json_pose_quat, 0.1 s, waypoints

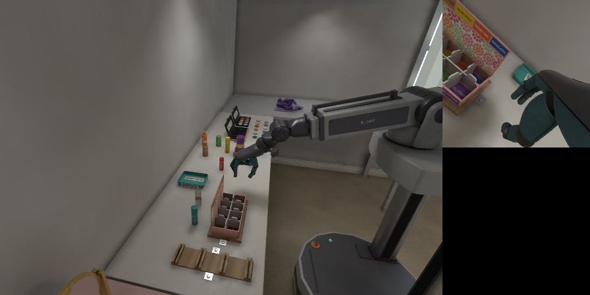R 643 92 865, 6 2 -100, 100 6 6, 44, tips 15 19 122, 24 78 123, 6 77 123, -8 31 78, -18 32 70. Base. Camera 602 887 1391, 15 -88 -46, -98 -18 2
{"arm": {"position": [0.643, 0.092, 0.865], "rotation": [0.015, 0.684, 0.729, 0.025], "gripper": 0.044, "thumb": [0.015, 0.019, 0.122], "index": [0.024, 0.078, 0.123], "middle": [0.006, 0.077, 0.123], "ring": [-0.008, 0.031, 0.078], "little": [-0.018, 0.032, 0.070]}, "base": [0.000, 0.000, 0.000]}

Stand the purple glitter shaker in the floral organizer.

{"arm": {"position": [0.646, 0.013, 0.882], "rotation": [0.026, 0.691, 0.721, 0.037], "thumb": [0.015, 0.018, 0.122], "index": [0.024, 0.077, 0.123], "middle": [0.006, 0.078, 0.123], "little": [-0.018, 0.032, 0.071]}}
